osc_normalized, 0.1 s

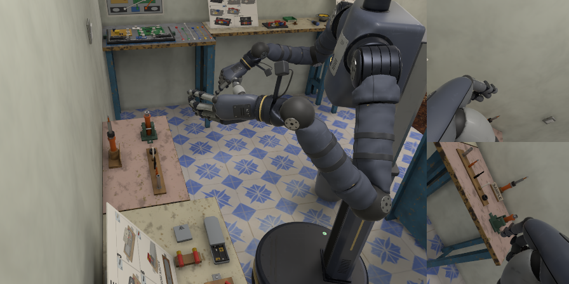R 485 -237 198, 30 -18 -94, 70 70 9, 72, tips 15 -12 123, 15 105 124, 6 43 75, -10 40 66, -21 39 60. L 456 332 496, 55 -83 -5, -82 -55 15, 96, tips 15 12 123, 21 -106 124, 4 -106 125, -13 -107 122, -28 -104 102. Base. Camera 345 1088 873, 11 -81 -58, -99 -16 3

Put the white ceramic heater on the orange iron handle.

[0.000, 0.000, 0.000, 0.000, 0.000, 0.000, -0.49, 0.000, 0.000, 0.000, 0.000, 0.000, 0.000, 0.000, 0.000, 0.000, 0.000, 0.000, 0.000, 0.000, 0.000, 0.000, -0.003, 0.002, -0.001, 0.000, 0.000, 0.000, -1.00, 0.000, 0.000, 0.000, 0.000, 0.000, 0.000, 0.000, 0.000, 0.000, 0.000, 0.000, 0.000, 0.000, 0.000, 0.000, 0.102, 0.001, 0.052]
